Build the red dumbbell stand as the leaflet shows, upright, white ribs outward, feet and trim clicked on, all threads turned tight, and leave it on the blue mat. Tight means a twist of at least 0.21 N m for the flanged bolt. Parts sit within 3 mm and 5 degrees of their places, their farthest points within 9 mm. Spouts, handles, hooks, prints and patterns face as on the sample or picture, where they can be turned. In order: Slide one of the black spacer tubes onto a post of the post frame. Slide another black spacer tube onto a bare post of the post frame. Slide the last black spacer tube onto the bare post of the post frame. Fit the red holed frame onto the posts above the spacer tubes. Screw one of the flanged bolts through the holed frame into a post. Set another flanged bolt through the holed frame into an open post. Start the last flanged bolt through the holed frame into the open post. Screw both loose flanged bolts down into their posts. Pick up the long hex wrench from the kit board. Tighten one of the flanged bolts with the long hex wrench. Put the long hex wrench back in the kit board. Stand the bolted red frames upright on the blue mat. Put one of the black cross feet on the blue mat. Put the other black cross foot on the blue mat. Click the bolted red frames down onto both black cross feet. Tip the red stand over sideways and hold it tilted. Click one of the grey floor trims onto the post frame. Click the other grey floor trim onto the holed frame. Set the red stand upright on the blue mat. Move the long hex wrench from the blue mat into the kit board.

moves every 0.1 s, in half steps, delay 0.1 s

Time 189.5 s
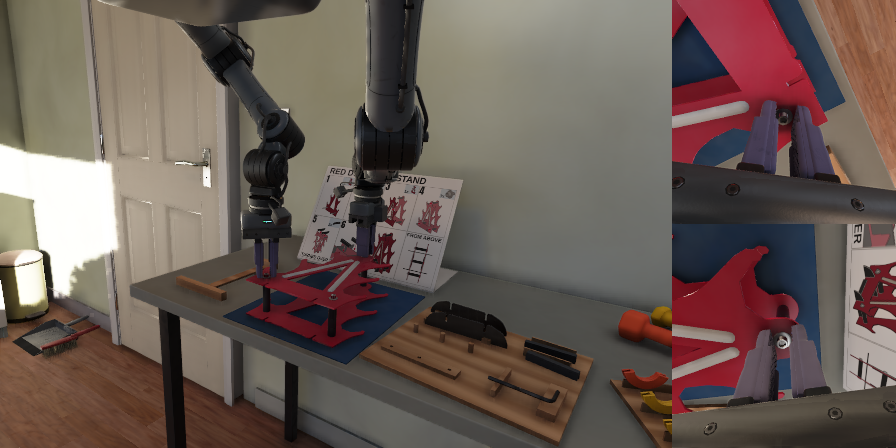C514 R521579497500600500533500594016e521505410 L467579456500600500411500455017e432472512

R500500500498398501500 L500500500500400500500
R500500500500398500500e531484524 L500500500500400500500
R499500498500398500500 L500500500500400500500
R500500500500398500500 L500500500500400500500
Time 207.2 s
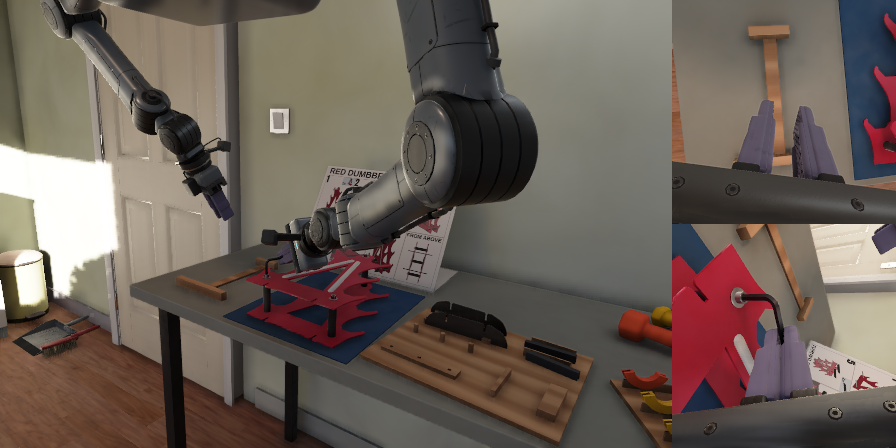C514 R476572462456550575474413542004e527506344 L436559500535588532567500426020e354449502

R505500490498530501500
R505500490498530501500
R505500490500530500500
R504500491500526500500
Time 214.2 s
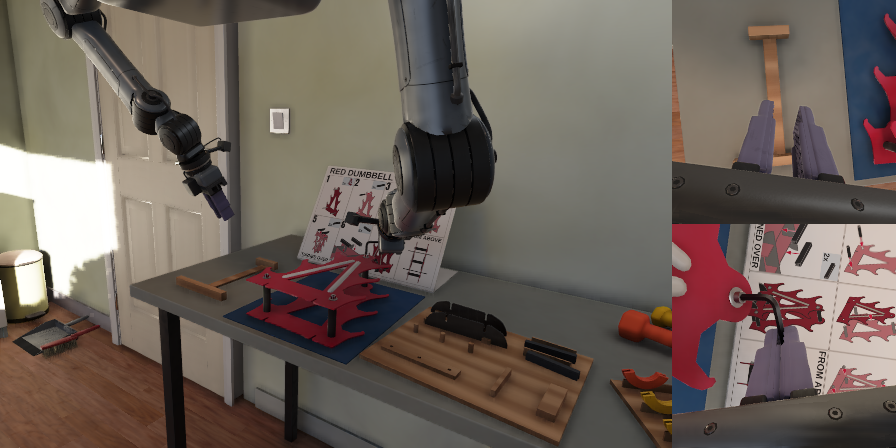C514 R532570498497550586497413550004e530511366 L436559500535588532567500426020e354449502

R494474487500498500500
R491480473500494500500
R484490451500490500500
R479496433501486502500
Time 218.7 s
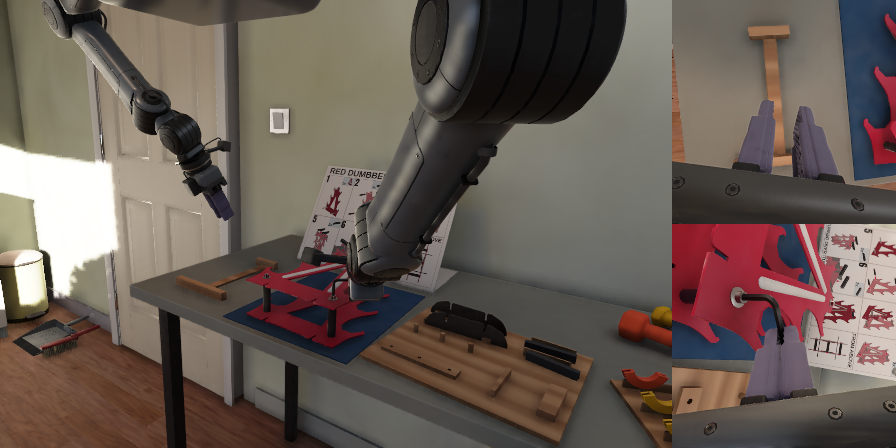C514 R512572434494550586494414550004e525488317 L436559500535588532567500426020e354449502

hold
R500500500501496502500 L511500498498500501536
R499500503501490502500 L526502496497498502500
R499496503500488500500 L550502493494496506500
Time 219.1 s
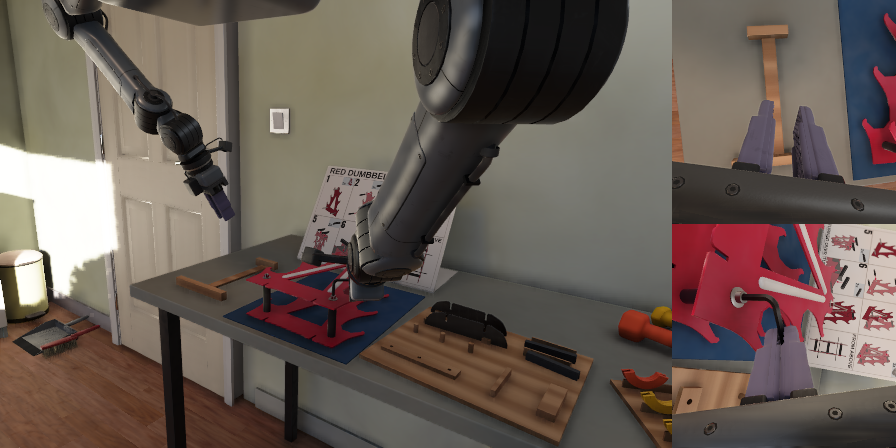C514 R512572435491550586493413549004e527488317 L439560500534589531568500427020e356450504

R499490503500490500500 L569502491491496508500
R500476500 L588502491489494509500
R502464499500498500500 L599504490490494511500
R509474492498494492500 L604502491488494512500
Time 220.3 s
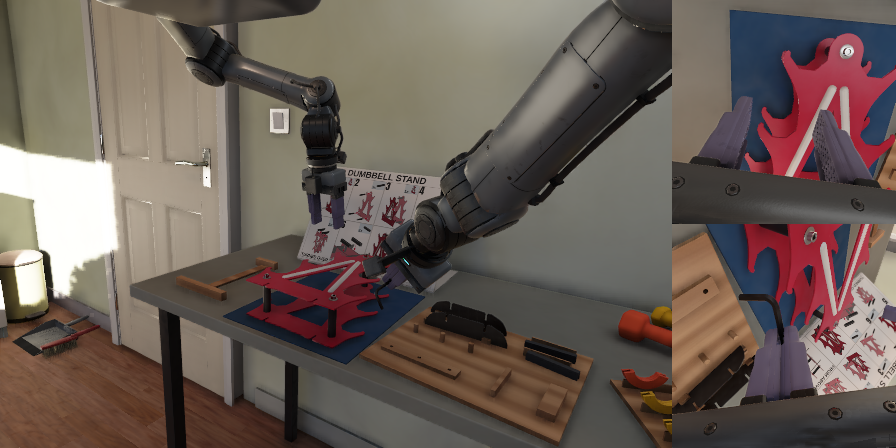C514 R530567421480569569429441539004e557470316 L503561493509599510579499438056e432470513

R558506456489458455500 L591516496490492511500
R557506454489458455500 L569532505489492509500
R559506455489458455500 L544544515491494508500
R559506458489458455500 L521540520494496506500
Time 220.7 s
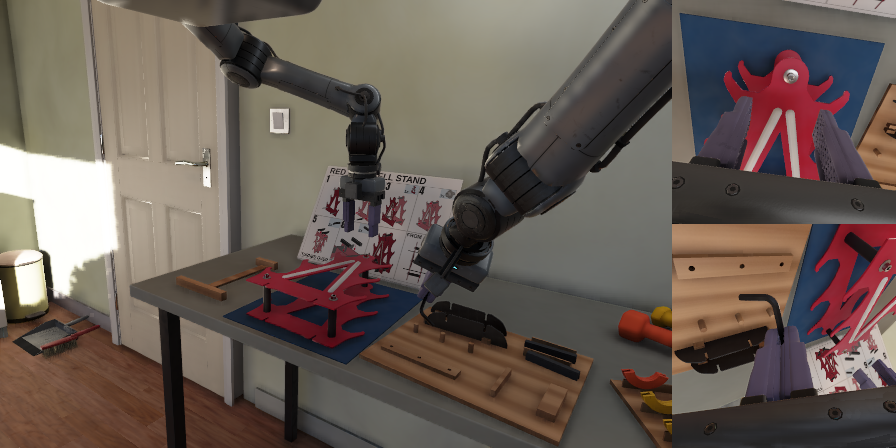C514 R543568411485581557405472515004e569459319 L519567494501600501582500443056e451471504

R560506457488458453500 L510528513
R559508458488458453500 L502514508
R557510459489458455500 L499504503500500500500
R554520463488458456500
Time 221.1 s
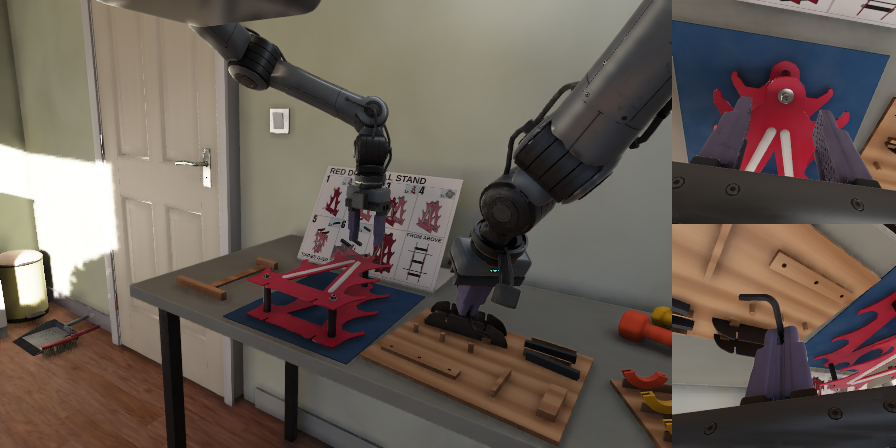C514 R556570401498588547402507483004e576451322 L520571495500600500582500443056e454471501

R551530465489458455500
R545540470489458455500 L498500501
R542548472488460453500
R539550476489460455500
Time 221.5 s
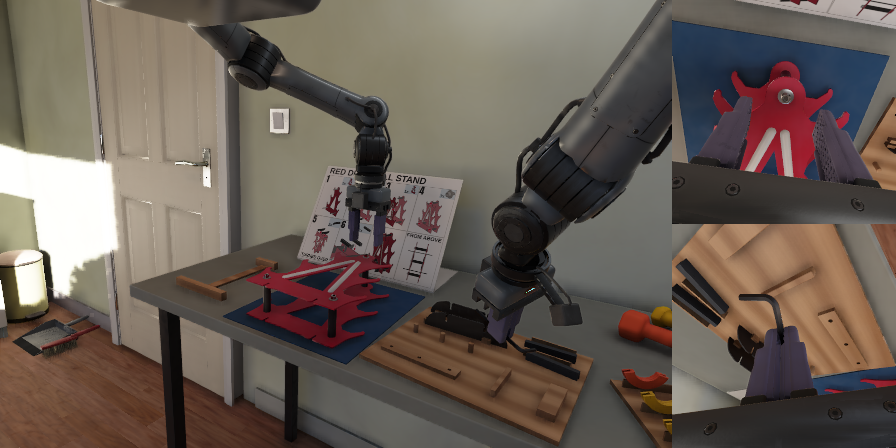C514 R567579395515590541420536452004e572456320 L520571496500600500582500443056e454471501

R535548477490462460500
R527544483492470467500
R519540489495478477500
R510544494497488488500
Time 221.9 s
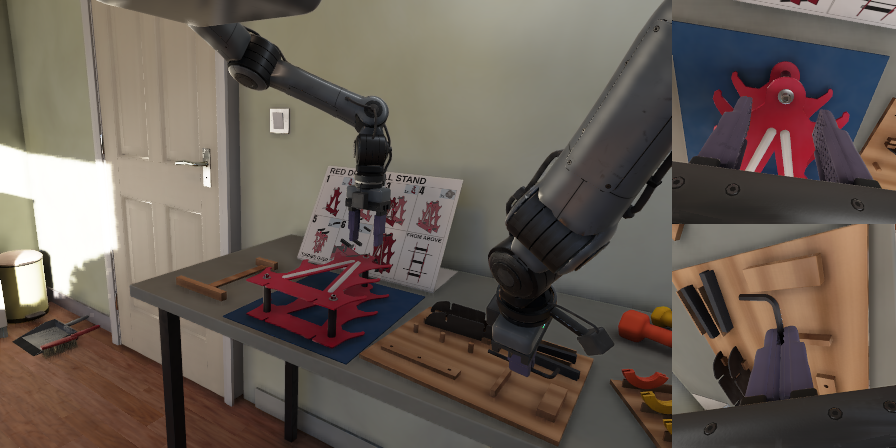C514 R573589391527587541444549433004e566466319 L520571496500600500582500443056e454471501

R506546499499496494500
R500534500
R499518498
R502508499
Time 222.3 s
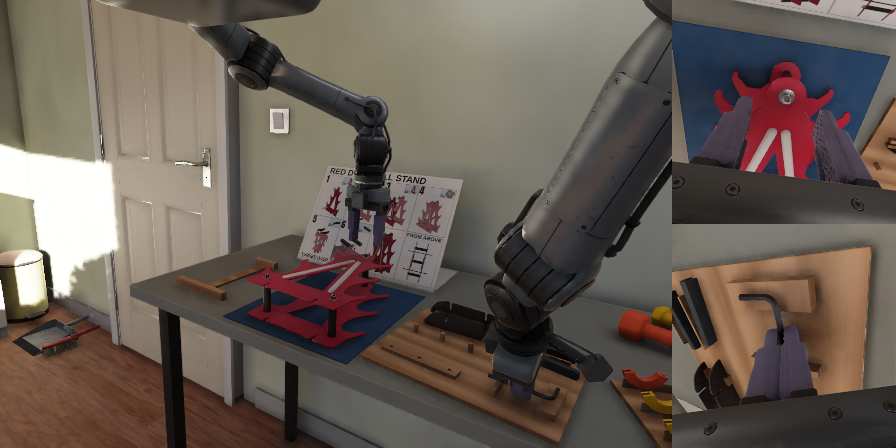C514 R574596390529586541447550432004e561472320 L520571496500600500582500443056e454471501

R501502502
hold
hold
R500500500500500500510
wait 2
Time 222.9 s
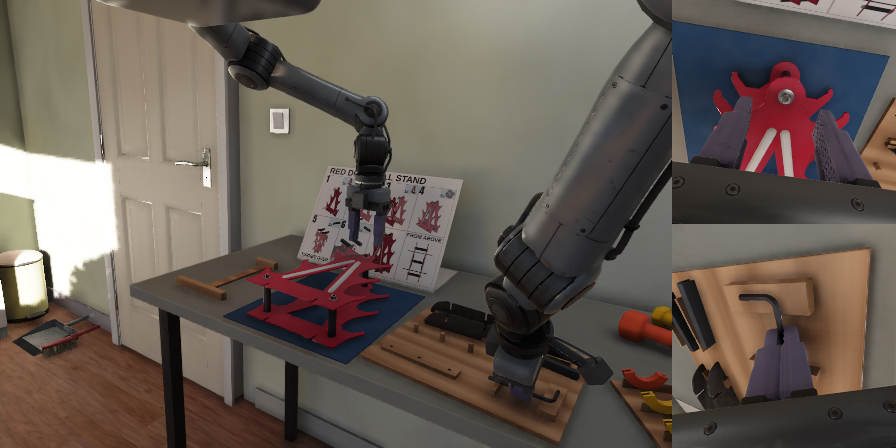C514 R574596390529586541446550432004e561472320 L520571496500600500582500443056e454471501

hold
hold
hold
R498494497 L501506502
R494484494 L503518505
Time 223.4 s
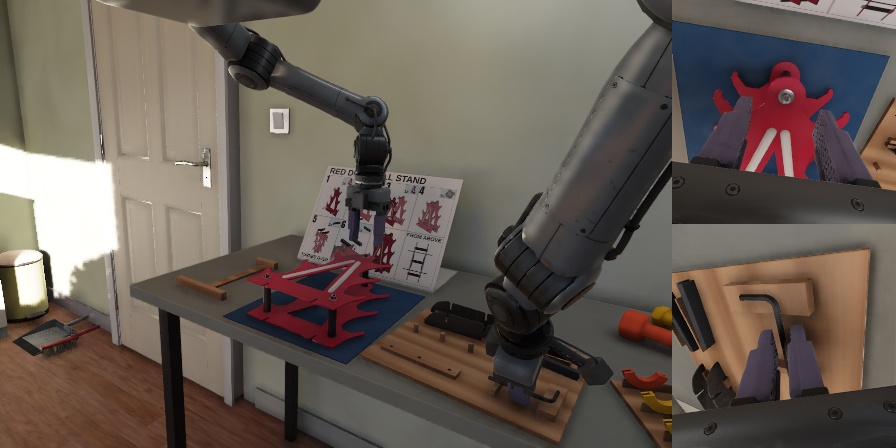C514 R574596390529586541447550432014e561472320 L520571496500600500582500443056e454472501

R494466490 L505532504
R493442485 L508542505
R494428494497500499500 L507542503
R493430511496500500500 L503532501
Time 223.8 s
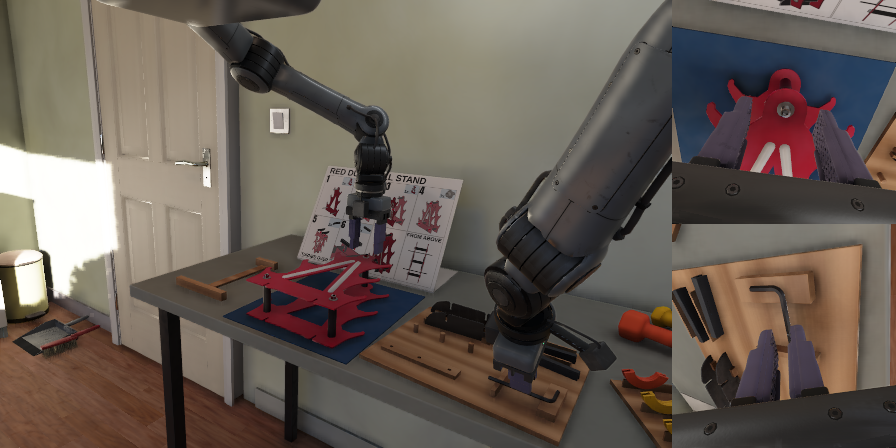C514 R572587388529587541447550432014e567462318 L521579497500600500582500443056e457474496

R491444536491500501500 L499520503
R491466562482500501500
R490480583477502500500
R486484597474502499500
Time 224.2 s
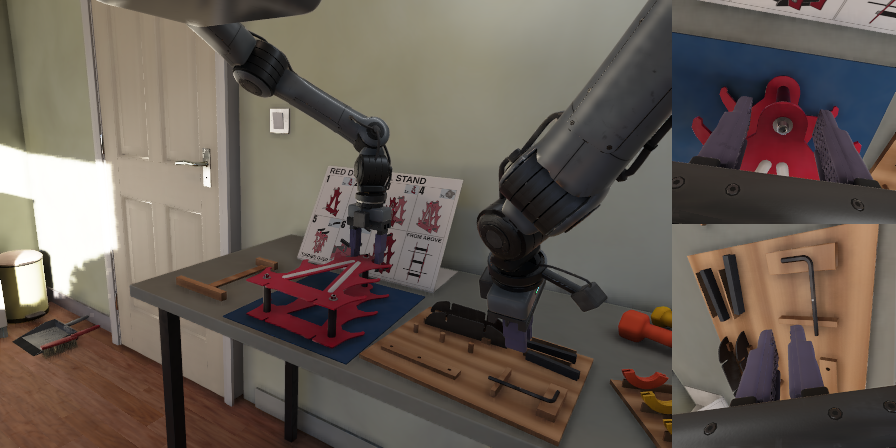C514 R571576398529590532446543427014e571462322 L522582497500600500582500443056e458475495

R485486595472500500500
R489484591475500501500
R491484582475500501500
R489488572478500502500
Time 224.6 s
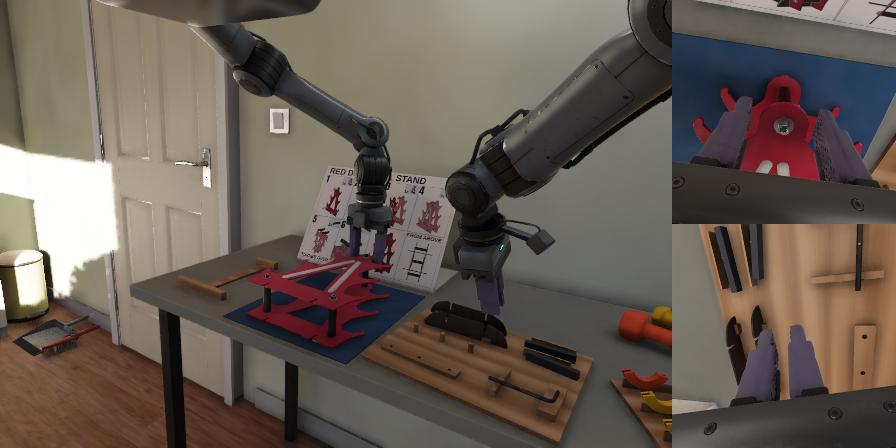C514 R568572418529595514445528421014e562485334 L522582497500600500582500443056e458475495

R488490566479500501500
R489494560479500501500
R486506555479500501500
R481522542477500500500
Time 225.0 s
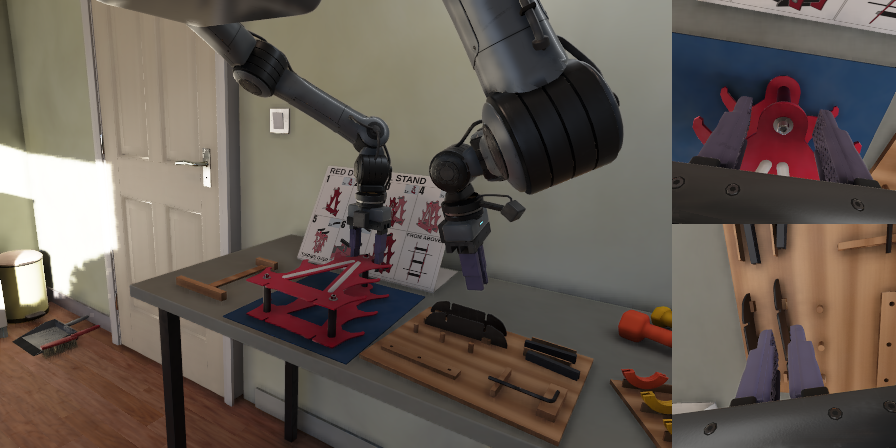C514 R566570433529596499445516418014e540507357 L521582497500600500582500443056e458475495

R480540514475500501500e470518558
R480550494479500501500e504502526
R485542483486500499500e516496511
R493526488493500500500
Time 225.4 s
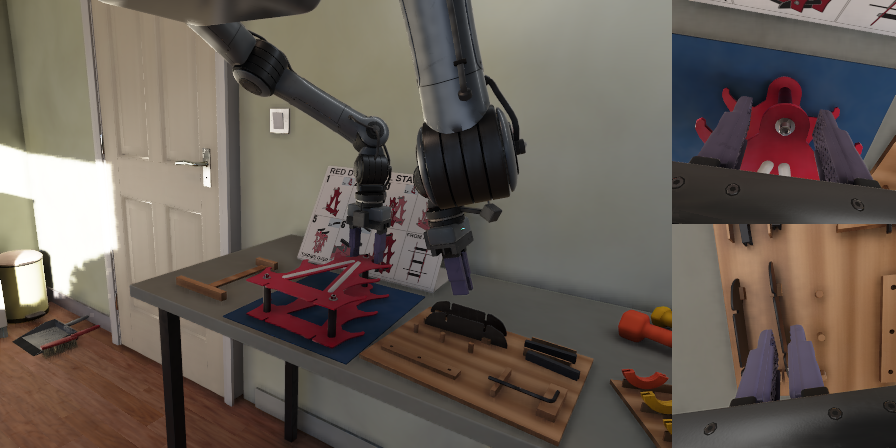C514 R562579435529594484445502416014e538509366 L522582497500600500582500443056e458475495

R497512495497500499500
hold
hold
R497500499500500500504 L500500500500500500460
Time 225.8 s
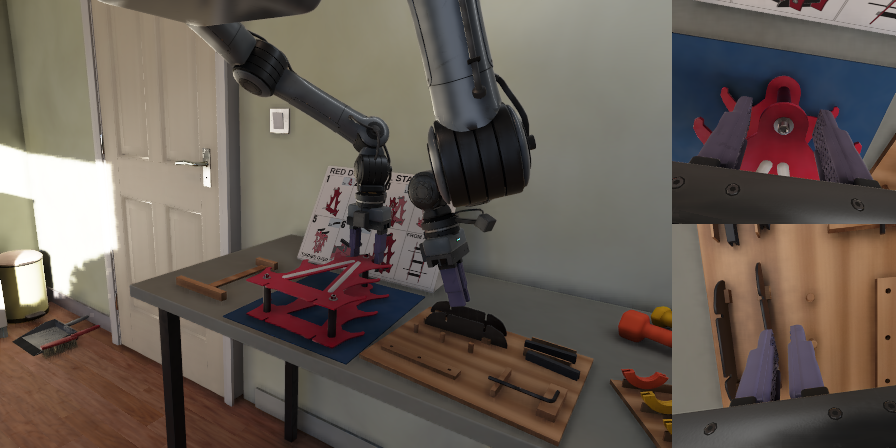C514 R562581434529594481445500416014e539509366 L521582497500600500582500443056e458475495

L500500500500500500460
R500500500 L500500500500500500460
hold
L500500500500500500460
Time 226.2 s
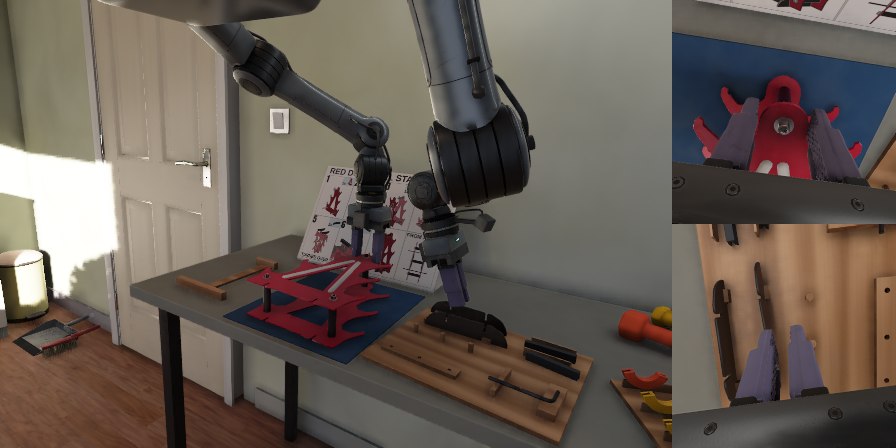C514 R561581434529594481445500416018e539509366 L522582497500600500582500443042e458475495

L500500500500500500490
L500500500500500500490
R502504503 L500496500500500500490
R504512507 L499490503
R511524514499502503500 L500476504503500498500
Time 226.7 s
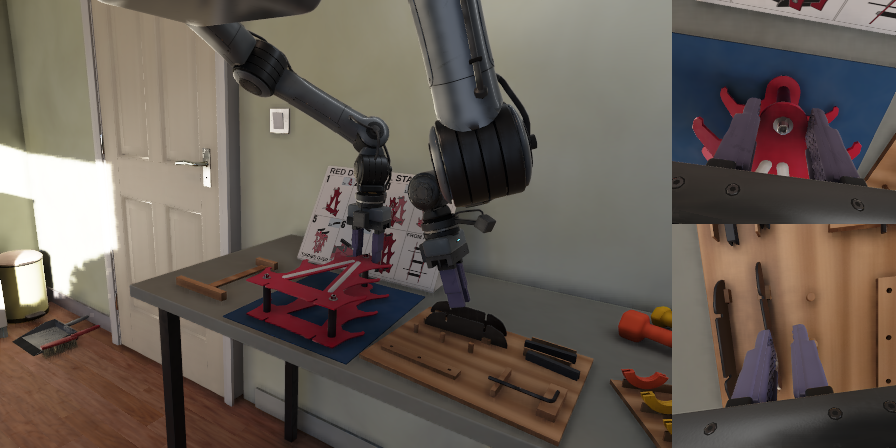C514 R562583435529594481445500416018e541508367 L521582497501600500582500443042e458475495

R517536520 L501462509505500497500
R520540518 L503444517507500496500
R520538506 L506430522509500495500
R513532499 L506418522509500495500
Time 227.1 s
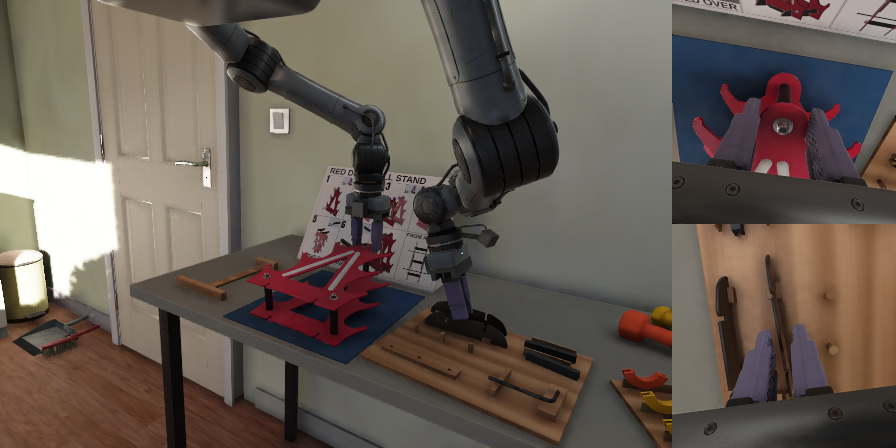C514 R566591438528594480444499417018e550505372 L521572499504600506583500444042e452472502

R507526496 L506416522509498492500
R504514500 L508416525509498492500
R504504502 L509418527509500492500
L513418529512500493500
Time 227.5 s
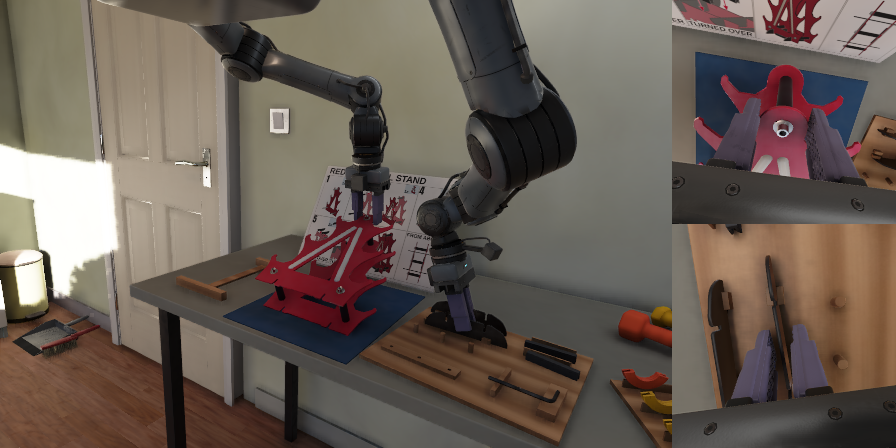C514 R567595437528594481444499417018e552504373 L522556503509599514583500445042e447465509

L511418531514498492500
L512420532513498490500
L514424536513498490500e497450523
L515434533514500492500e503442521
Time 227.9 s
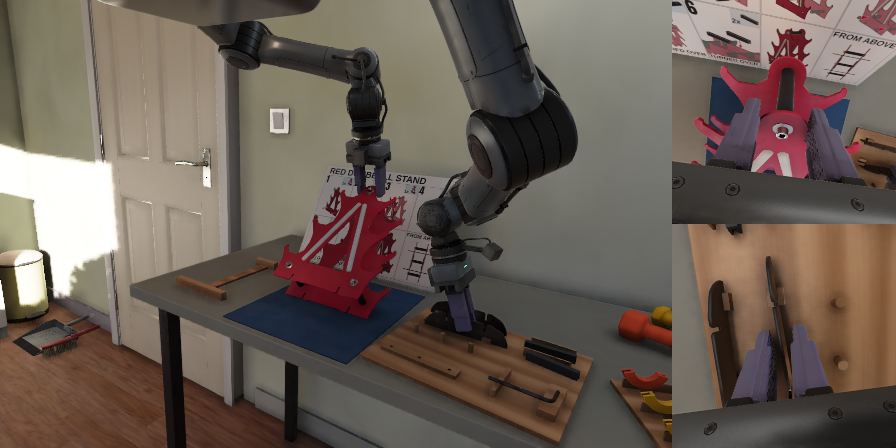C514 R567595437528594481444499417018e553504373 L524540510516596525584500446042e445457514

L514446531512500493500e501460513
L509462523507498496500e498478508
L507474515505498497500e500486504
L505484509e501492502
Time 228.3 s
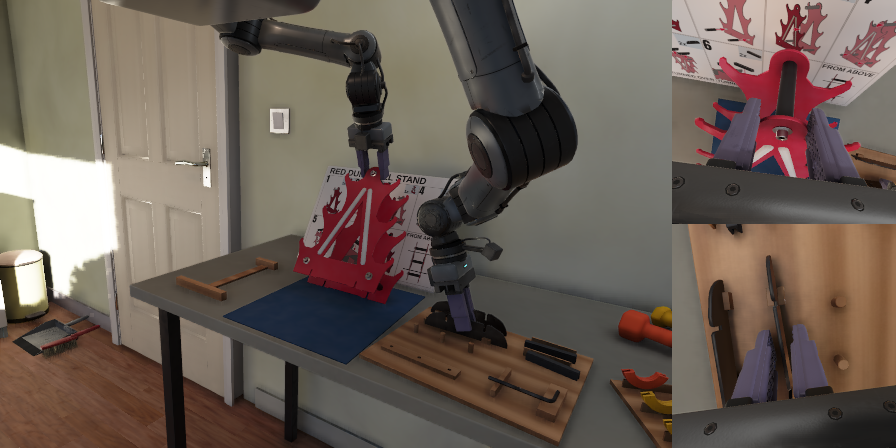C514 R567595437528594481444499417018e553504373 L526533515520593532584500446042e445451516

Le501494502
R501500502
hold
hold
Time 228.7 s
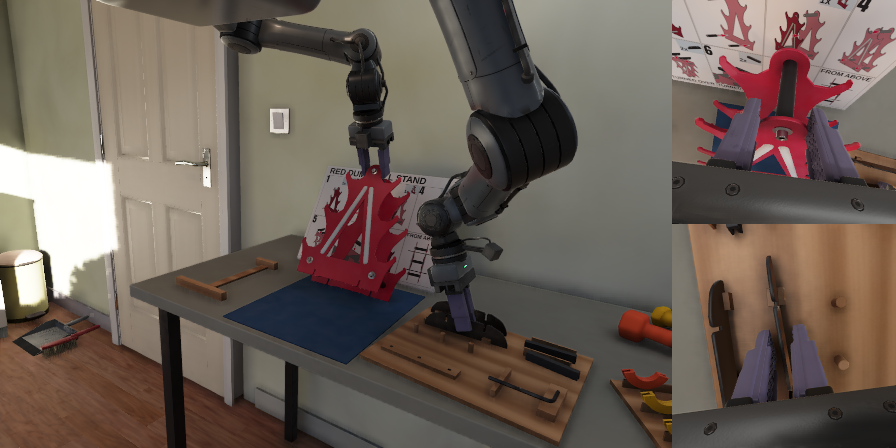C514 R567595437528594481444499417018e552504373 L526532515520593532584500446042e445451517

R501500502500500500482
hold
hold
L500494500
hold
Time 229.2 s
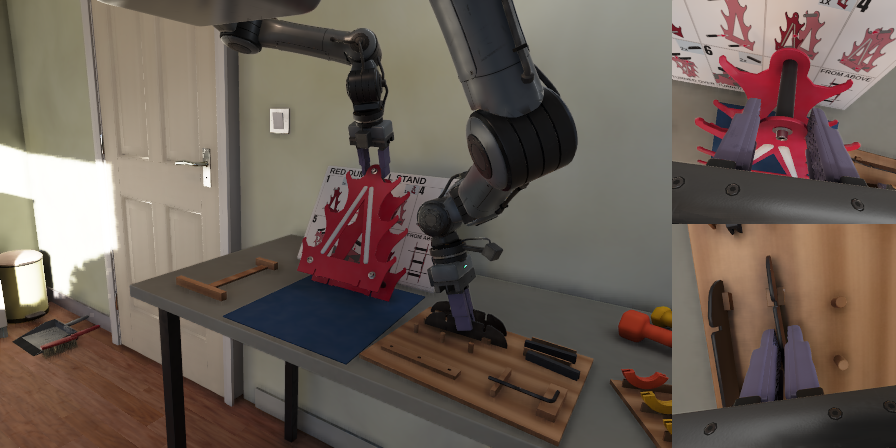C514 R567595437528594481444499417003e553504373 L526532515520593532584500446042e445451517

R501492502 L499494498
R500480500 L496492493500500500500e501490502
R501460502 L491492485502500499500e500482504
R500444500 L486490476503500498500e501476506
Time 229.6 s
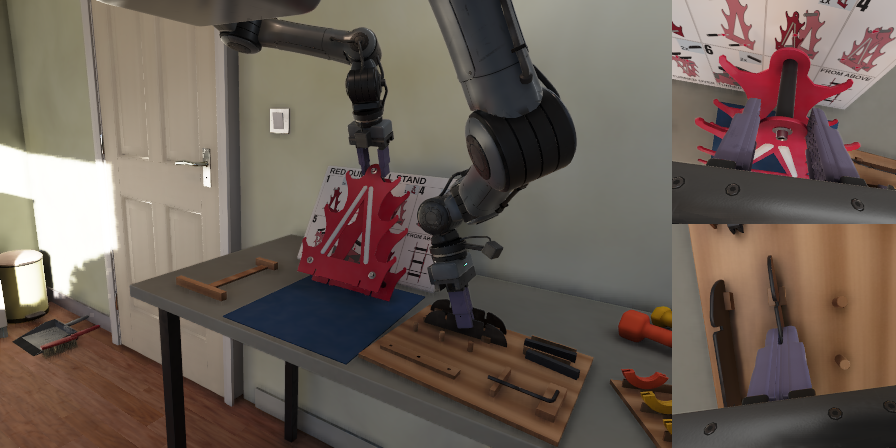C514 R566592437527594481444500417002e551504371 L525532514520592532585500447042e445449517

R493444497499490498500 L479490466503500498500e506468506
R486460492499478498500 L472488458503500498500e510456505
R478478487497466499500 L468490451505502497500e518452499
R467486485497452499500 L469492449505502497500e523452495
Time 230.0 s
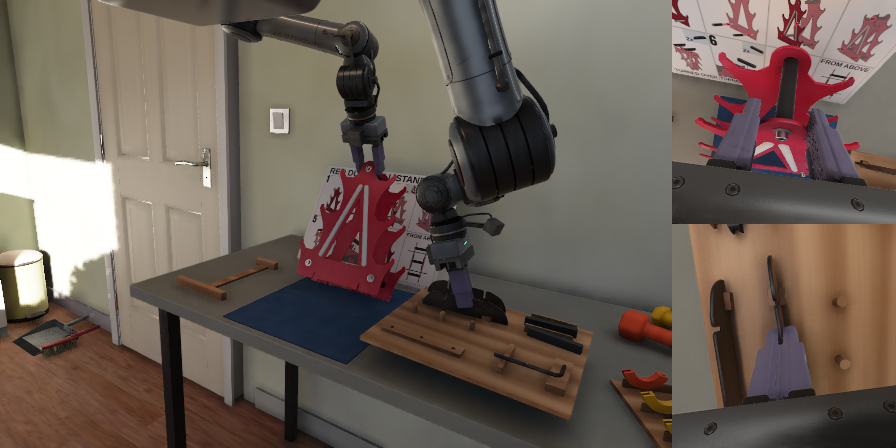C514 R564582436530594485455501411002e547506366 L520529507523590537585500447042e447440518

R454490481499438498500 L469494449505502497500e531452489
R441496472499430498500e590442467 L470496450505502497500e539456483
R435500466497428499500e584438473 L469500453505500497500e543460479
R432500469498432501500e573440486 L471502456503500498500e545464473
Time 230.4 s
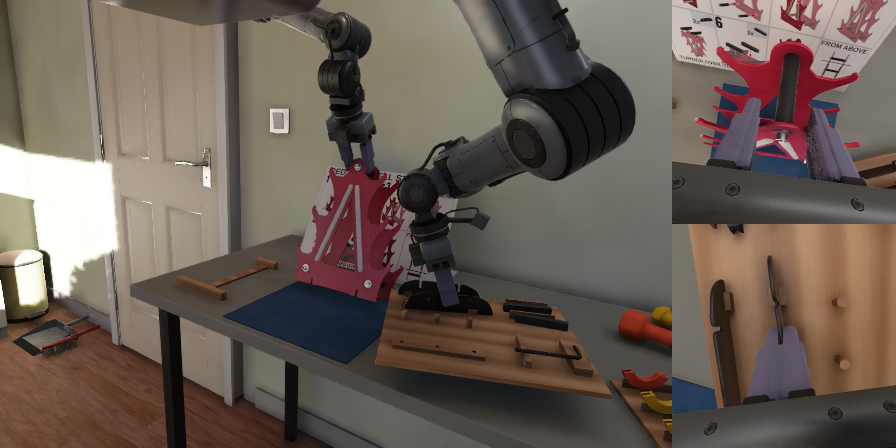C514 R553581431534594501502500400002e566493359 L514528496527587542585500447042e455430515

R435498474500434500500e562444502 L474502460503502498500e547468469
R428498481500436500500e547458520 L472504458e547474465
R418498488499440498500e530478538 L471506456e547478462
R411498511499452498500e503506555 L476506463501500502500e543482463
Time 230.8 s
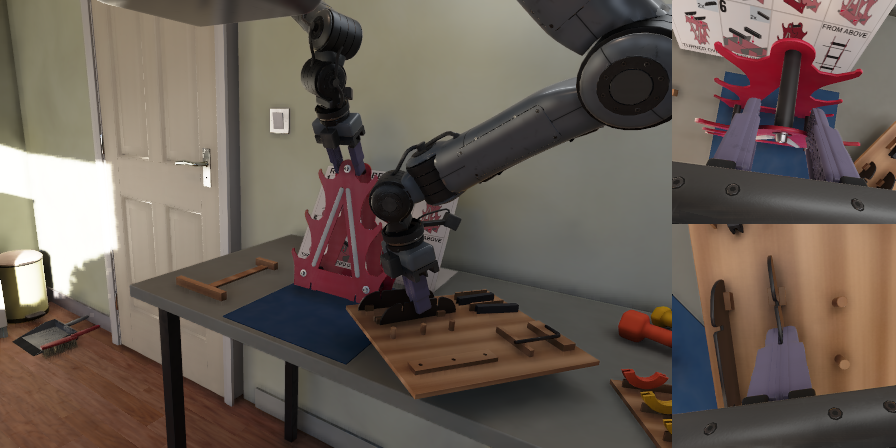C514 R537581426529594517550500414002e577484363 L507528486528585544584500446042e465424507

R407500535499464498500e479530562 L481504472e532494471
R405500555500474500500 L485504479e520506483
R405500560500482500500 L487502482e513502487
R399498565503484501500 L492502484
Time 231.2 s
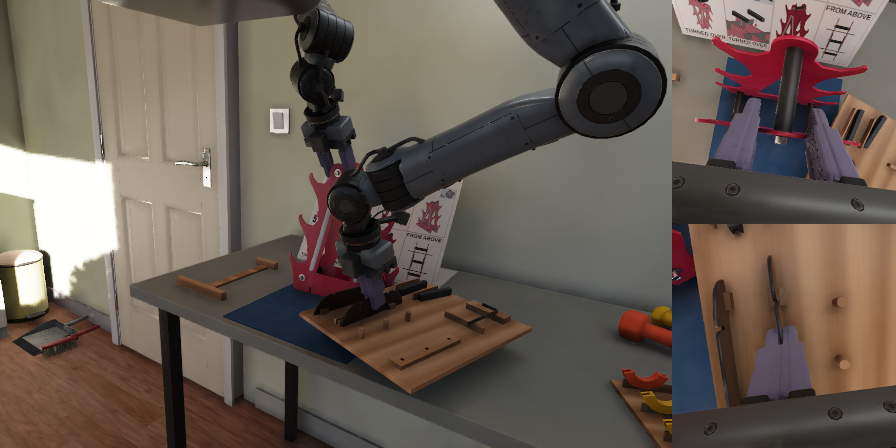C514 R519582433526594521569497427002e568494373 L503530480527585546585501447042e471423502

R387494575507474503500 L499504482
R384490586509468506500
R386488594511466507500
R391488594515464505500
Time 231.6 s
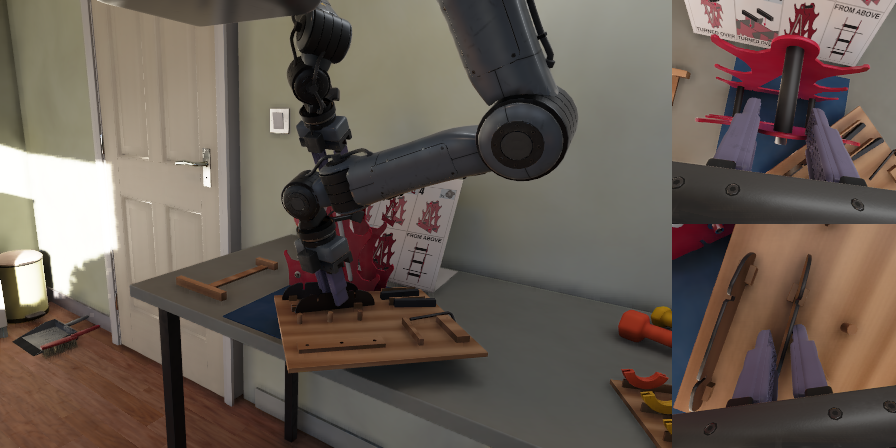C514 R499584442526595517572493431020e550505382 L501529480525584549586504449043e473423500

R404492588515462505500
R434512565513468502500
R461534540511476498500 L503498498496504493466
R489540513 L508500493498504497500
